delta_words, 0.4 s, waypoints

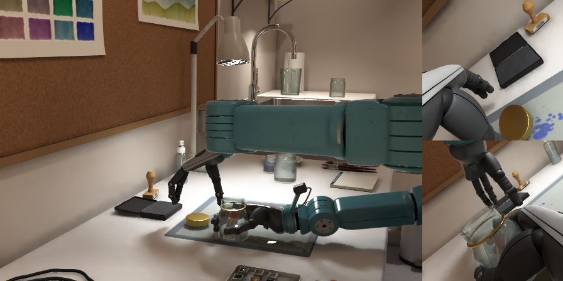R 29 387 1042, -85 21 -48, -49 0 87, 34, tips 15 21 123, 21 72 124, 4 68 124. L -27 359 1150, 0 100 0, 99 0 -17, 94, tips 15 7 124, 21 -101 125, 4 -102 125. Camera 424, 0 18 98, 100 -1 0

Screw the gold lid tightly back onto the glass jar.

R right 0 close 15t503531492i499483497m501485492 L left 1 down 38 away 1 close 18t500491500i500509500m500510500
